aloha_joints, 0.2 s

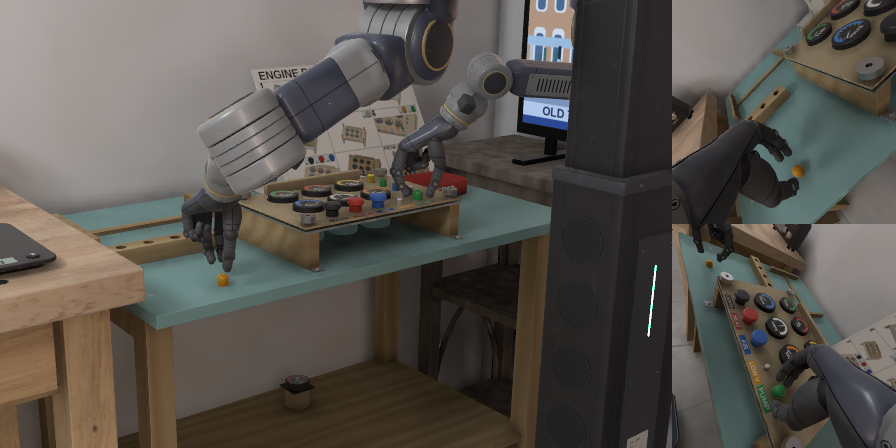R joints 63 64 -103 124 47 -60 27, 385 -99 94, -1 2 -100, 77 64 1, 26, tips 15 27 124, 24 68 125, 6 67 125, -10 41 60, -21 39 54. L joints 101 72 -116 118 48 -42 21, 378 316 44, 0 0 -100, -98 18 0, 30, tips 15 -24 125, 23 -69 126, 6 -69 125, -10 -40 66, -21 -39 59. Torso joints 573. Base. Camera -841 1024 500, 76 -58 -27, -61 -80 1
[1.765, 1.249, -2.022, 2.064, 0.838, -0.739, 0.369, 0.32, 0.015, -0.024, 0.125, 0.023, -0.069, 0.126, 0.006, -0.069, 0.125, -0.010, -0.040, 0.066, -0.021, -0.039, 0.059, 1.100, 1.122, -1.791, 2.159, 0.825, -1.041, 0.467, 0.27, 0.015, 0.027, 0.124, 0.024, 0.068, 0.125, 0.006, 0.067, 0.125, -0.010, 0.041, 0.060, -0.021, 0.039, 0.054, 0.573, 0.000, 0.000, 0.000]

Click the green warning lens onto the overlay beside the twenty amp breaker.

[1.765, 1.249, -2.022, 2.063, 0.838, -0.739, 0.369, 0.32, 0.015, -0.024, 0.125, 0.023, -0.069, 0.126, 0.006, -0.070, 0.125, -0.010, -0.040, 0.066, -0.021, -0.039, 0.059, 1.100, 1.121, -1.791, 2.160, 0.825, -1.042, 0.466, 0.27, 0.015, 0.026, 0.124, 0.024, 0.067, 0.125, 0.006, 0.067, 0.125, -0.010, 0.040, 0.064, -0.022, 0.039, 0.057, 0.573, 0.000, 0.000, 0.000]
